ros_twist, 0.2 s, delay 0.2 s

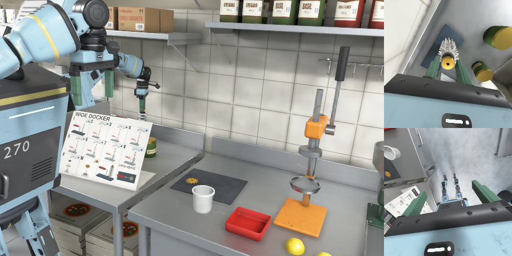R 428 -52 491, 0 0 -100, 0 -100 0, 110. L -19 848 209, -1 0 -100, 37 -93 -1, 38. Base. Camera 1030 -730 684, -40 87 -29, 90 43 5

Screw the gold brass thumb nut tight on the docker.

right_twist: {linear: {x: 0.000, y: 0.000, z: 0.000}, angular: {x: 0.00, y: 0.00, z: 0.00}}
right_gripper: {position: 0.110}
left_twist: {linear: {x: 0.000, y: 0.000, z: 0.000}, angular: {x: 0.00, y: 0.00, z: 0.00}}
left_gripper: {position: 0.000}
cmd_vel: {linear: {x: 0.000, y: 0.000}, angular: {z: 0.00}}
